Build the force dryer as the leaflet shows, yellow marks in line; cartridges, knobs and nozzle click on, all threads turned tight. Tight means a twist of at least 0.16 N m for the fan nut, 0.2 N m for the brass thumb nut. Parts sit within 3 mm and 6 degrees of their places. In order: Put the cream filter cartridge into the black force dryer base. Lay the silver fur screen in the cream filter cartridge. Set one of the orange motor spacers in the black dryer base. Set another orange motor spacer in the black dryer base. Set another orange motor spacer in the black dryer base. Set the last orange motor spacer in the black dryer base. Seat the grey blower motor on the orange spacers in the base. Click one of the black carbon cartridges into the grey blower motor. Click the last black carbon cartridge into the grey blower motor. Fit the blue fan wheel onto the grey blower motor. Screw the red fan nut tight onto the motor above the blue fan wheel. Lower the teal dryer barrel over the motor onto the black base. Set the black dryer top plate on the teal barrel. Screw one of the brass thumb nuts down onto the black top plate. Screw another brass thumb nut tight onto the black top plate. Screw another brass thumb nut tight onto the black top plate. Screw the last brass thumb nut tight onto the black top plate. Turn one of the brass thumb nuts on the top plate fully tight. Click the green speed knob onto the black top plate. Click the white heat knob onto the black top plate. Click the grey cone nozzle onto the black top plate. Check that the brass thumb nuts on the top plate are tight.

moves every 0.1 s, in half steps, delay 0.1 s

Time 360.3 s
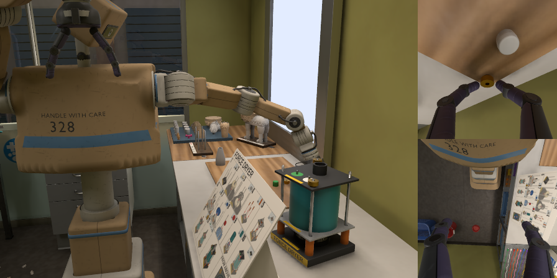C515 R431516456500600500599500517126t500426646i500574647e373478474 L611640555538588473557500582024t500521644i500481644e534553573

Lt500506502i500492503
Lt500497501i500502501
hold
Lt500495500
Lt500494500i500505500
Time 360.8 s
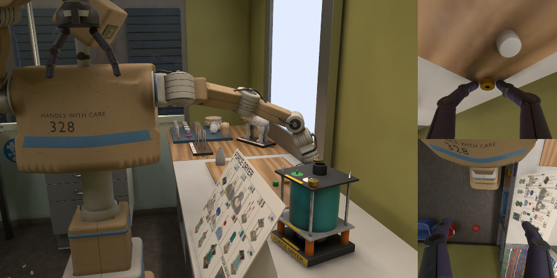C515 R431516455500600500599500517126t500426646i500574647e373478474 L611640556539588473557500582027t500522646i500478647e534553573

Lt500495500i500505500
Lt500495500i500505500
Lt500496498i500506498
Lt500490496i500515494
Lt500484492i500524489
Lt500483492i500525488
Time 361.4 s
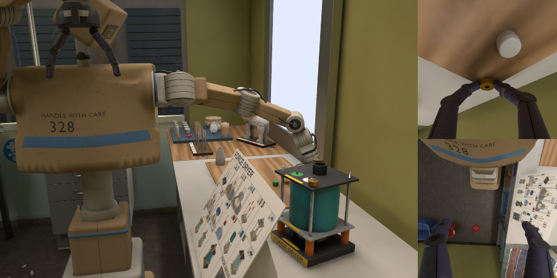C515 R431516455500600500599500517126t500426646i500574647e373478474 L611640556538588473557500582020t500518646i500482646e534553573

Lt500482493i500525489
Lt500483493
hold
hold
L484472488500494500500
L473446475500488500500
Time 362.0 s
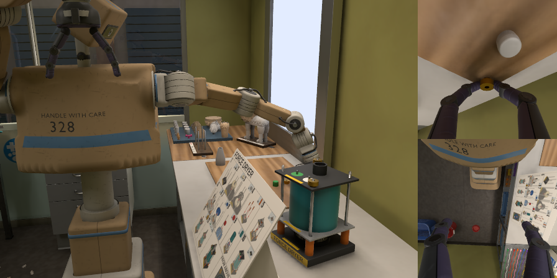C515 R431516455500600500599500517126t500426646i500574647e373478474 L611639555539588474556500583019t500517646i500482646e533552574

L465420463500484500500
L461410459500482500500e469476537
L459408457500482500500e475474529
L461408457498482500500e488472516
L459406453498480500500
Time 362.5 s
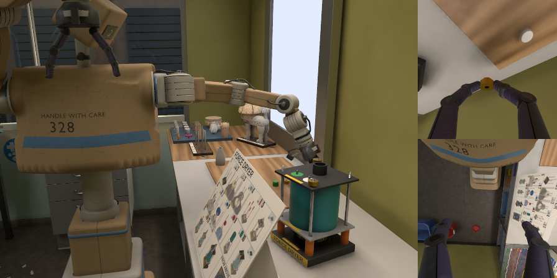C515 R431516456500600500599500517126t500426646i500574647e374479474 L601617544543588481542499591019t500517646i500482646e525544584

L459408455498480500500
Re506502500 L459410455498480502500e514450492
L459412453498480502500e520426483
L457414449500480502500e521402473
L452416447500478502500e521394461
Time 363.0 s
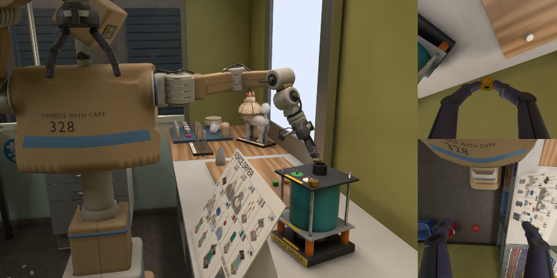C515 R431515456500600500599500517126t500426646i500574647e374478474 L591594533547588489524499597019t500517646i500482646e527527582

R496500502 L448422443498476502500e519396449
L446424437498474502500e518398437
L440434434498470502500e518398419
L438446430498468502500e513404406
L434460426498468502500e507406390
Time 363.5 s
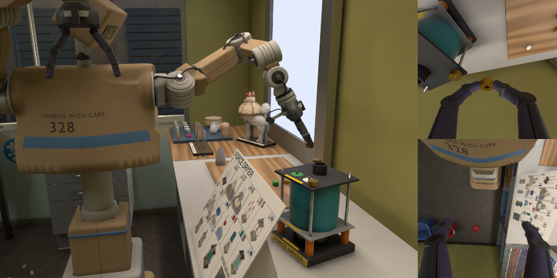C515 R431516455500600500599500517126t500426646i500574647e374479474 L578576517548588501499500600019t500517646i500482646e531500565

L430470420498466502500e494406372
L428486418498464502500e490424362
L426496418498464502500e490450358
L428506418498464502500e490472364
L434512426498466502500
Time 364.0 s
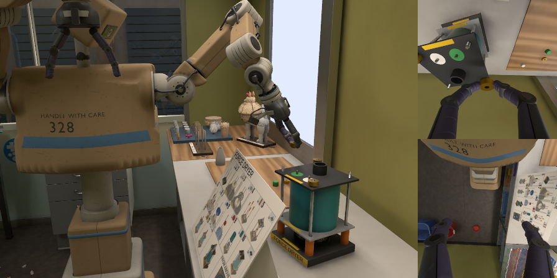C515 R431516455500600500599500517126t500426646i500574647e374479474 L560573496546588515469500595019t500517646i500482646e528482530

L450528447498476504500e501510408
L471538475498486504500e514522446
L490526492e513518476
L494508500
L496498502498500500500
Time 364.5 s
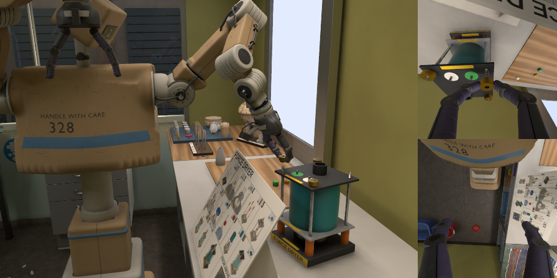C515 R431516456500600500599500517126t500426646i500574647e374479475 L553579489542588521457499590019t500517646i500482646e529485516

hold
hold
hold
hold
hold
L498496500
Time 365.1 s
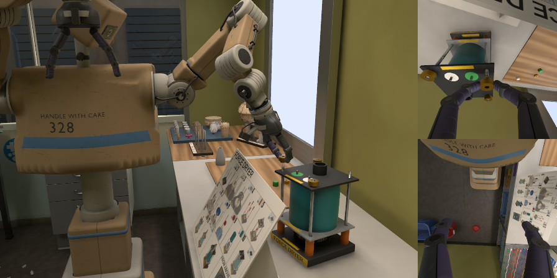C515 R431516455500600500599500517126t500426646i500574647e374479474 L553580489542588520457500590019t500517646i500482646e529485517

hold
L498496502
hold
hold
L498504504
L498512504
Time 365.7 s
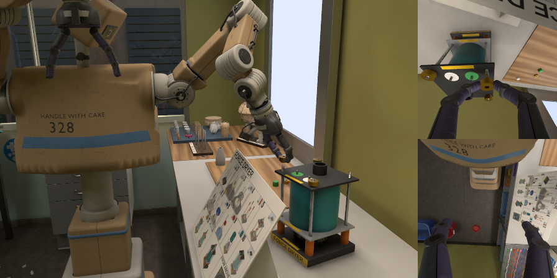C515 R431516455500600500599500517126t500426646i500574647e374479474 L554580489542588520457500590019t500517646i500482646e529485516

L498516504
L496516502
L496508502
hold
hold
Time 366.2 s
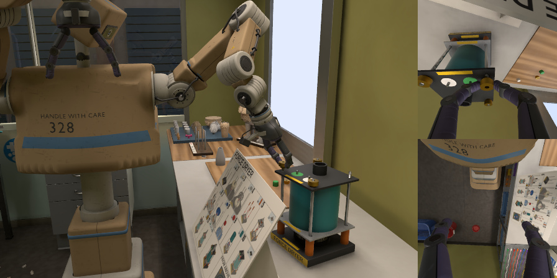C515 R431516455500600500599500517126t500426646i500574647e374479474 L553584489542588520458500591019t500517646i500482646e530487515

L498504502
L498508502498500502500
L500506504494500512500
L502498506489500522500
L502496506487500528500
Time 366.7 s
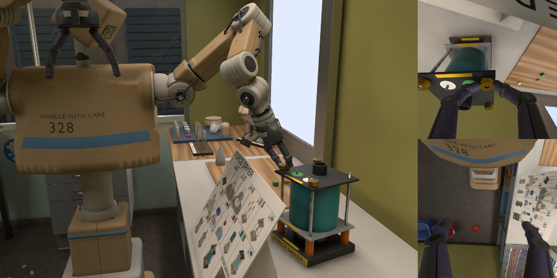C515 R431516455500600500599500517126t500426646i500574647e374479474 L554585489535592516457500590019t500517646i500482646e534489521

L502496506487500530500e518516562
L502496506487500530500e507508552
L502496506485500530500
L502496506485500530500
L502496504487500528500
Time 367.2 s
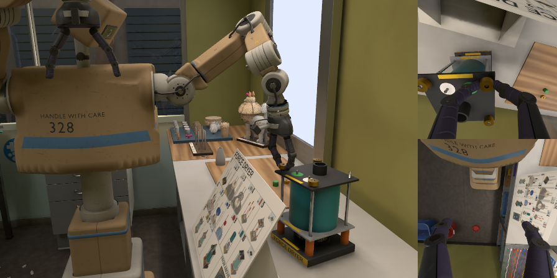C515 R431516455500600500599500517126t500426646i500574647e374479474 L554585489508600503457500591019t500517646i500482646e537494536

L502498504492500516500
hold
L498496502500500500500
hold
hold
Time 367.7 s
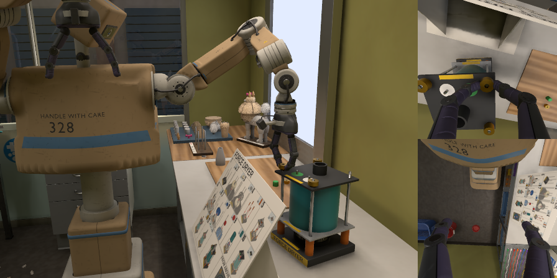C515 R431516455500600500599500517126t500426646i500574647e374479474 L554585489500600500457500591019t500517646i500482646e538495539

L498500504t500480491i500531485
L498500502500508500500t500470483i500544471
L498500502500544500500t500466480i500547467
L498500502500584500500i500548466
L498500502500604500500i500547467
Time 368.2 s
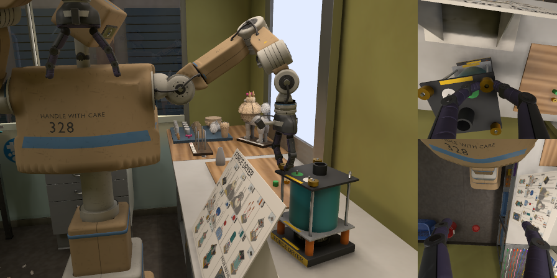C515 R431516456500600500599500517126t500426646i500574647e374479474 L554585489500600500487500599018t500516645i500482646e538495538

L498500502500608500500e488482486
L498500504500612500500
L496498504500610500500
L496500504502610500500
L496500504502610498500
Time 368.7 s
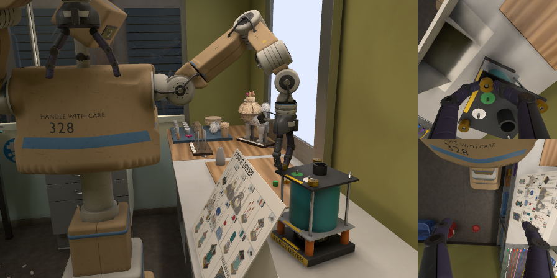C515 R431516455500600500599500517126t500426646i500574647e374479474 L554585489500600500574500567018t500516645i500482646e535490536

L496498504500612498500
L496500504500610500500
L496500506502610500500
L496500506502612500500e498494488
L496500506502612500500
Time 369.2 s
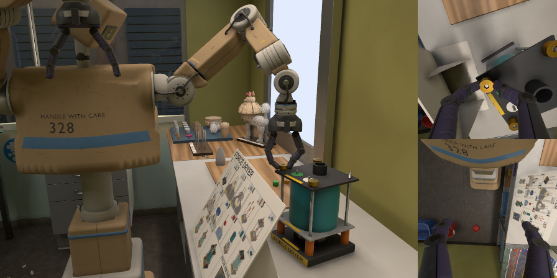C515 R431516455500600500599500517126t500426646i500574647e374479474 L554585489500600500597500474018t500516645i500482646e532487534

L498500506500610500500e500498492
L498500506500610498500e504504498
L498500506500610498500
L498500506502610498500e502502496
L498500506502610498500e504504496
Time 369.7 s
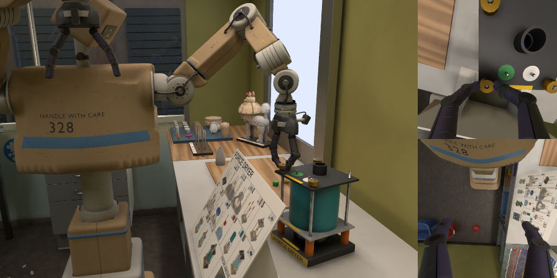C515 R431516455500600500599500517126t500426646i500574647e374479475 L554586488500600500532500405018t500517645i500482645e532487534

L500500506500610500500
L500500508500610500500e504504498
L500500506500612498500e502504496
L500500506500612498500
L500498506502612498500e504504496
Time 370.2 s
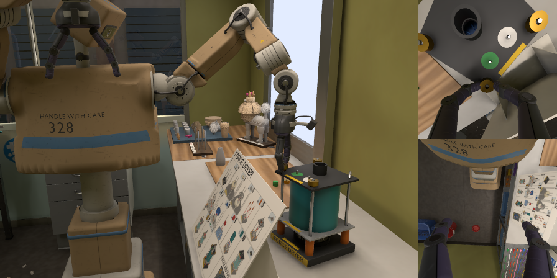C515 R431516456500600500599500517126t500426646i500574647e374479474 L554586489500600499438499421018t500517645i500483645e532486534

L500500506502610498500t500474487i500538478
L502500504500608500500t500490497i500514495
L500498504500604500500t500501500i500499500
L500500504500566498500t500503500i500497500
L500500504500526498500t500504499i500495500
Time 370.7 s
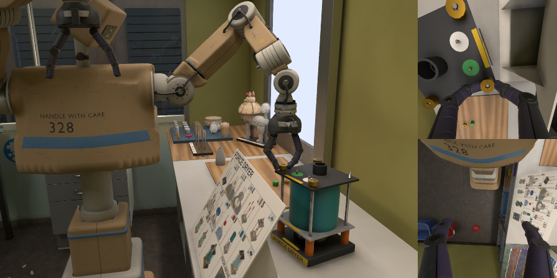C515 R431516456500600500599500517126t500426646i500574647e374479474 L554586489500600500400500496022t500520646i500481646e531485532

Lt500506500i500493501
Lt500506500
hold
Lt500502500
L494496500t500499500
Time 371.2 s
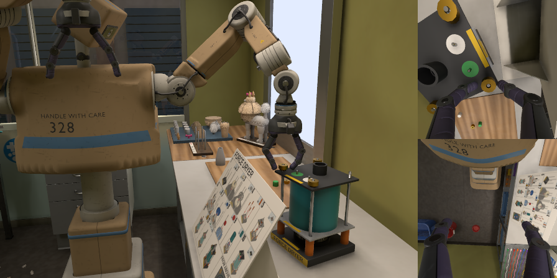C515 R431516455500600500599500517126t500426646i500574647e374479474 L554586489500600500400500498036t500527646i500475647e531485532

L494496500t500499500
hold
hold
L496496502500454500500
L496496502500408500500
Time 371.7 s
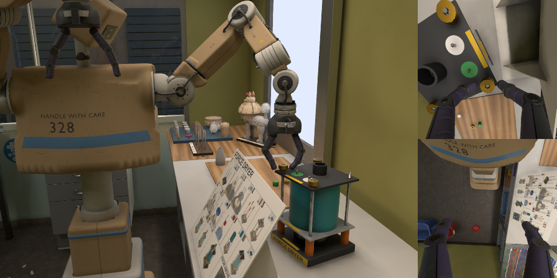C515 R431516455500600500599500517126t500426646i500574647e374479474 L554586489500600500401500486035t500526646i500474647e531485533

L498496502500388500500
L498496502500386500500
L498496502500388500500
L496496502500386500500
L496496502500388500500
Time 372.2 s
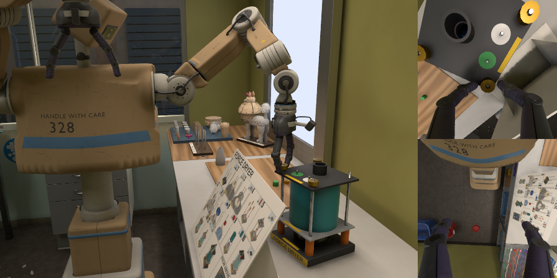C515 R431516455500600500599500517126t500426646i500574647e374479474 L554586489500600500459500409035t500526646i500474647e534489536

L496496502500384498500
L498496502500386498500
L498496502500386500500
L498496500500386500500
L496496500500384500500
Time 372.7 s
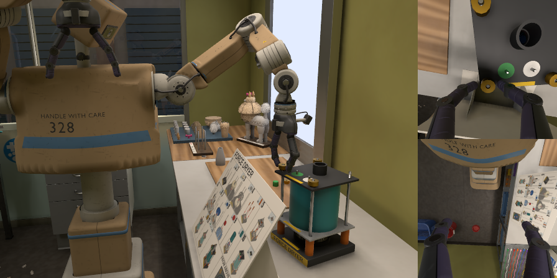C515 R431516455500600500599500517126t500426646i500574647e374479474 L554585489500600500557500418035t500526646i500474647e537494538

L496496502500384500500
L496496502500388500500
L496498502500388500500
L498498502500386500500e506508498
L498496502500384500500e498494494
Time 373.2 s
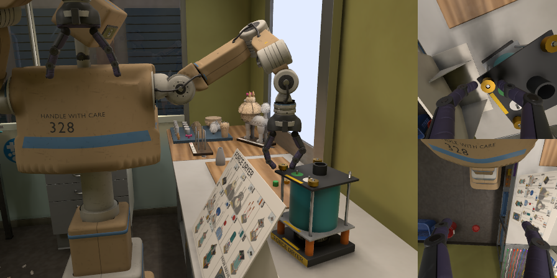C515 R431516455500600500599500517126t500426646i500574647e374478474 L554585489500600500600500507035t500526646i500474647e540498539

L498496502500384500500
L496496502500386500500e504506498
L498498502500384500500t500496500i500505500e498498496
L498498502500388500500
L496496502500388500500t500496500i500505500e504504498
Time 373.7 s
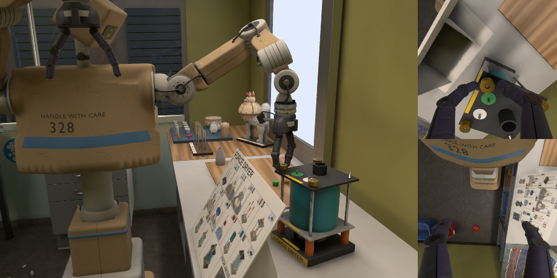C515 R431516455500600500599500517126t500426646i500574647e374479474 L554585489500600500544500590030t500524646i500477647e539497539

L496496502500386500500t500496500i500505500e500496496
L498496502500394500500t500496500i500505500
L498498502500430500500t500496500i500505500
Lt500496501i500500499
Lt500494498i500511496
